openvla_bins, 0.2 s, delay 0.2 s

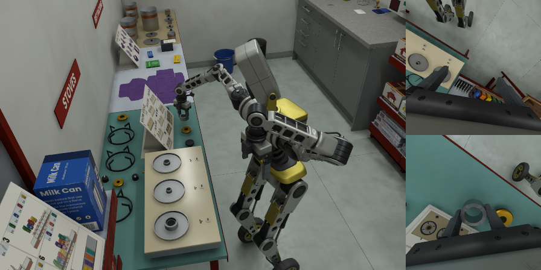R -126 -120 2186, 6 79 61, 79 33 -51, 51. L 179 104 1150, 6 79 61, 46 52 -72, 110. Base. Camera 1285, -6 -79 -61

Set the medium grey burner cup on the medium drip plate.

118 142 93 128 128 128 96 128 128 128 128 128 128 255 128 128 128
